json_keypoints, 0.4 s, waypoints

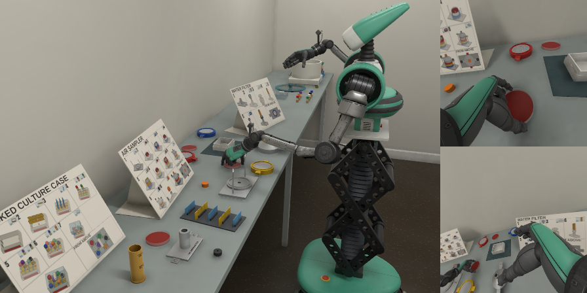R 381 -294 425, 27 77 -58, 94 -34 0, 96, tips 15 -12 123, 21 106 124, 4 106 125, -13 107 122, -28 104 102. L 570 193 17, 18 -39 -90, -91 -42 0, 57, tips 15 2 125, 15 -96 126, 6 -44 69, -10 -40 61, -21 -40 55. Base. Camera -20 1953 828, 32 -87 -36, -94 -34 -1
{"right": {"points": [348.5, -386.5, 494.1, 326.9, -274.8, 424.7, 436.1, -314.1, 424.5], "thumb": [15.0, -12.1, 123.1], "index": [21.1, 105.7, 124.2], "middle": [4.0, 106.3, 125.3], "ring": [-12.5, 106.7, 121.6], "little": [-28.1, 104.4, 102.2]}, "left": {"points": [547.8, 239.3, 125.0, 535.0, 176.6, 16.5, 604.4, 209.1, 16.6], "thumb": [14.7, 1.7, 124.7], "index": [14.7, -96.1, 125.6], "middle": [6.1, -43.9, 69.1], "ring": [-9.8, -40.1, 61.1], "little": [-21.0, -39.9, 55.2]}, "base": [0.0, 0.0, 0.000]}

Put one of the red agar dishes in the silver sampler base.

{"right": {"points": [347.6, -386.8, 494.4, 326.3, -275.2, 424.7, 435.5, -314.4, 425.1], "thumb": [14.9, -12.0, 123.1], "ring": [-12.6, 106.7, 121.6]}, "left": {"points": [547.7, 239.6, 164.9, 541.4, 179.6, 56.5, 598.1, 206.0, 56.6], "thumb": [14.9, -8.8, 126.2], "index": [14.8, -85.0, 126.7], "middle": [6.1, -43.9, 65.2], "ring": [-9.8, -41.0, 57.3], "little": [-21.2, -40.7, 52.5]}, "base": [0.3, -0.1, 0.000]}
